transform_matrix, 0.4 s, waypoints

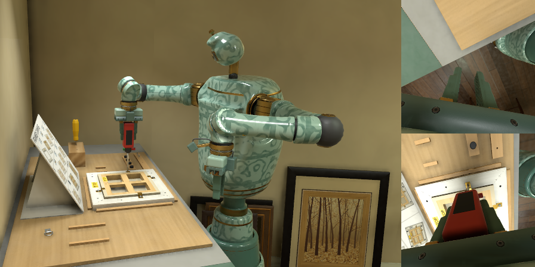R 415 -223 1072, 1 0 -100, -99 16 -1, 42. L 363 398 1044, 0 0 -100, -77 -63 0, 24. Base. Camera 944 1240 1450, -50 -83 -22, -86 51 5
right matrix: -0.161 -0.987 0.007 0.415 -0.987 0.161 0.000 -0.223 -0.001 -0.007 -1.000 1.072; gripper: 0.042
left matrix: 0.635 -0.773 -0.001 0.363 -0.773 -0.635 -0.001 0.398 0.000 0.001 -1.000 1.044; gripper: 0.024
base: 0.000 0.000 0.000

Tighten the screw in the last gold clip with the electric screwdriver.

right matrix: -0.172 -0.985 0.006 0.415 -0.985 0.172 0.001 -0.223 -0.002 -0.005 -1.000 1.062; gripper: 0.032
left matrix: 0.645 -0.764 -0.008 0.364 -0.764 -0.645 -0.002 0.398 -0.004 0.008 -1.000 1.044
